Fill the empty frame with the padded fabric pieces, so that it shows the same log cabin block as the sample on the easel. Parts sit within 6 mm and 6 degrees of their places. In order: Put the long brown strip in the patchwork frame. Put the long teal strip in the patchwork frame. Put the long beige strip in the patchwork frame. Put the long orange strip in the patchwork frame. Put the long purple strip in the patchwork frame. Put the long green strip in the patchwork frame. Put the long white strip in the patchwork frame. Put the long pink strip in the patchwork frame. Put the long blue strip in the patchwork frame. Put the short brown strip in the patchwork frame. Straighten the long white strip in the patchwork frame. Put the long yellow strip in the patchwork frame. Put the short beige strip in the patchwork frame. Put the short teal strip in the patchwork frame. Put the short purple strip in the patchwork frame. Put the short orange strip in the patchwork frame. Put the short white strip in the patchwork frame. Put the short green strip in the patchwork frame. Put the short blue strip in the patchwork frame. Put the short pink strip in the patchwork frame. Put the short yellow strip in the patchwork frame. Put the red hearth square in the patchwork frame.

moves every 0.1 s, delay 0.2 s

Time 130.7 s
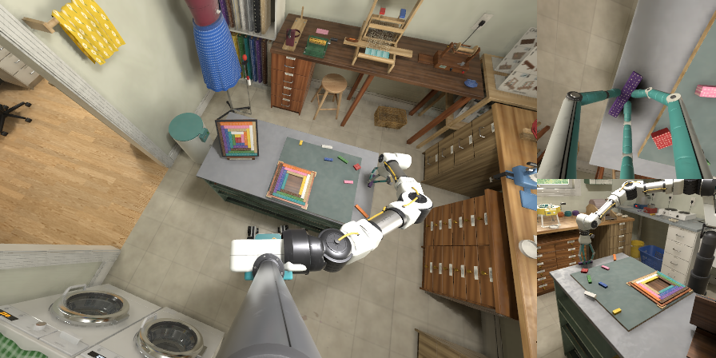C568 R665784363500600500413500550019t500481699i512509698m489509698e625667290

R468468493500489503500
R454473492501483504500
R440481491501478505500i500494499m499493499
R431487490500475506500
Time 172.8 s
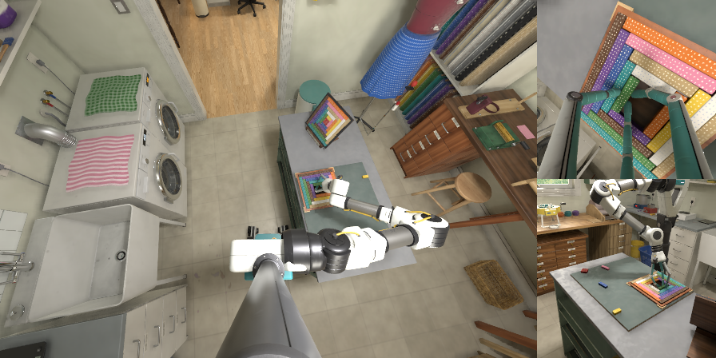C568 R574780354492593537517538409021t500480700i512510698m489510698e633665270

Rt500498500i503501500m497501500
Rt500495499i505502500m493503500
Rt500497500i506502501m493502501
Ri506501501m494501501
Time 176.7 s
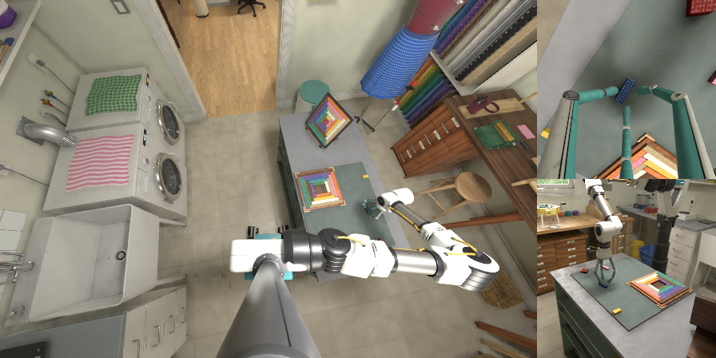C568 R647777312500600500406500465037t500475700i521513699m478513699e634643242

hold
R499503499
hold
Rt500504499i499499500m502499500
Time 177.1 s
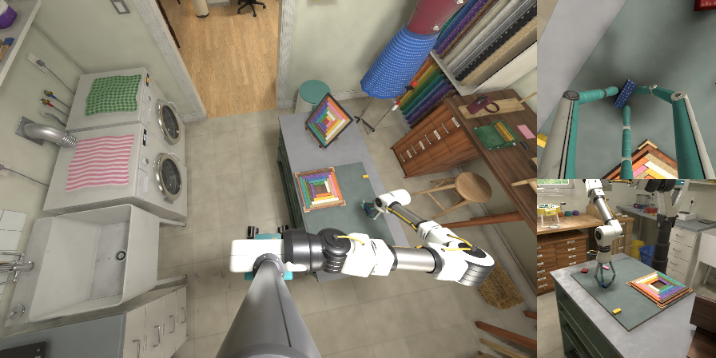C568 R647782311500600500406500465037t500475700i521513699m478513699e634645245

Rt500506499i497498500m504498500
Rt500505500m504498500
Rt500504500i497498500m504498500
Rt500499500i497498500m504497500
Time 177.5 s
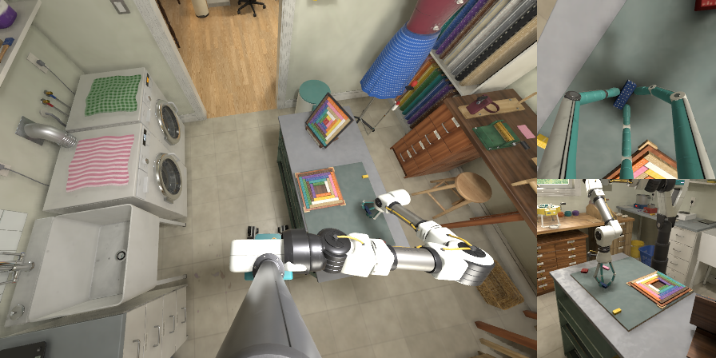C568 R647782311500600500406500465031t500480699i519511699m481511699e635645245

Ri497498500m500499500
Ri496498500m499500500
Rt500503500i498499500m503498499
Rt500507498i494496498m510494497
Rt500508498i493496497
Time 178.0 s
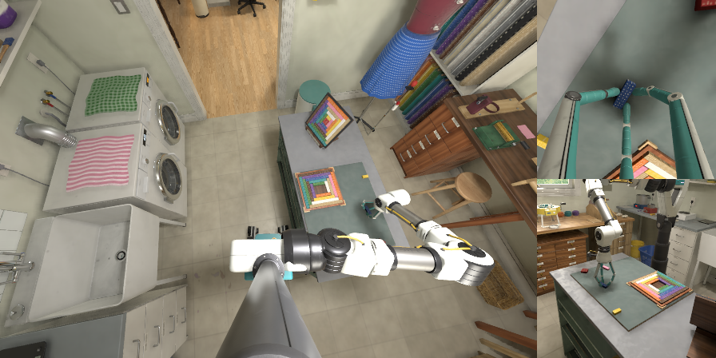C568 R647782311500600500406500465028t500478699i516510699m482510700e635645245

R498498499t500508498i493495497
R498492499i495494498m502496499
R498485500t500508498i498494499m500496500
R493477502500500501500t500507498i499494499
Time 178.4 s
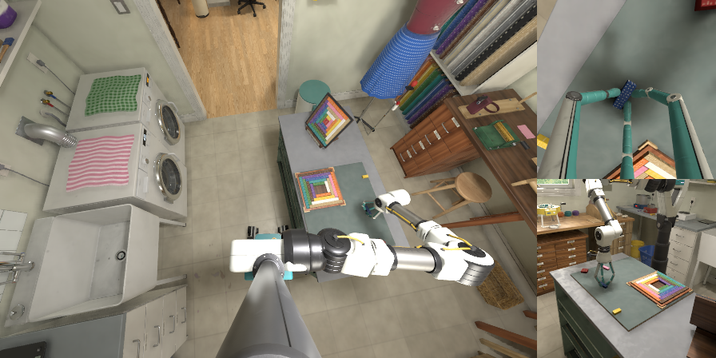C568 R647782311500600500406500465020t500480699i513510698m489508698e635645245

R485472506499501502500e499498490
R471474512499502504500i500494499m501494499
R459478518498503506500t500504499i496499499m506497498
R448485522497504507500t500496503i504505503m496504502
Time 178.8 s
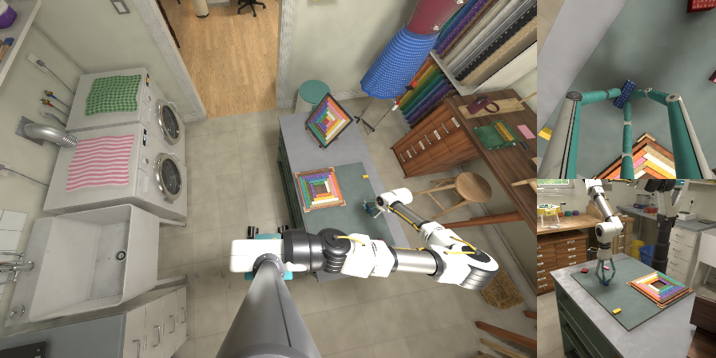C568 R645776312499600500406499465014t500485698i511505697m489506698e634644242

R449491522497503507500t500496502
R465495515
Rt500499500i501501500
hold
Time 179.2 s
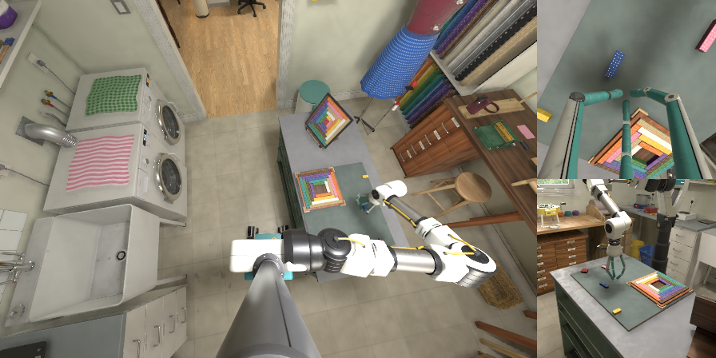C568 R630771319493600497405492469018t500484699i513507699m487507699e635646244

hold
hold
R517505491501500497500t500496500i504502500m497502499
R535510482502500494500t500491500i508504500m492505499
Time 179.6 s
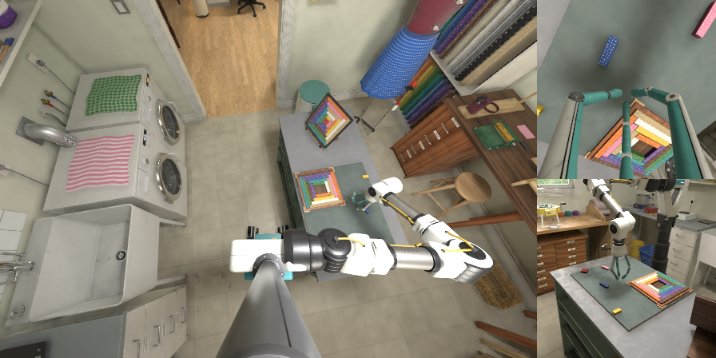C568 R626771320490599497405490469020t500484699i514508699m486508700e635646246

R548514476503499492500i507504500m493504500
R548514476503499492500
R534510483
hold
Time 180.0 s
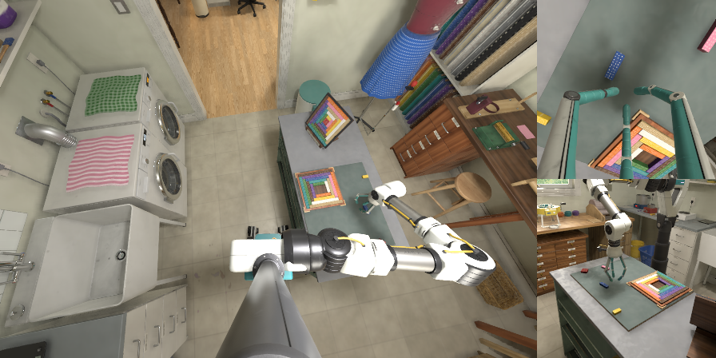C568 R635774316495600498405495469036t500476699i521512699m479512699e635645244

R506500496
hold
hold
hold
